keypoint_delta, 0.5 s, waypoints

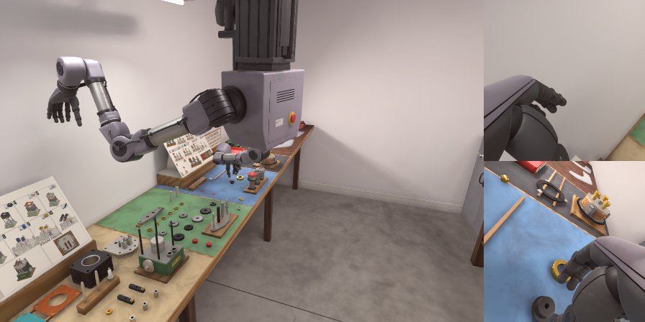R -61 734 1745, 0 100 -1, 57 0 82, 40, tips 15 19 124, 23 74 125, 5 74 125, -11 40 66, -27 37 59. L -646 248 1105, 0 100 0, 80 0 -60, 96, tips 15 12 123, 26 -105 124, 5 -106 125, -16 -106 122, -40 -102 103. Base. Camera 1618, 0 35 94, 100 0 0

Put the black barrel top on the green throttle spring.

R502541501502501505494500499t500500500i500499500m500500500r500500500l500500500 L500500500500500501500500501 B500500500
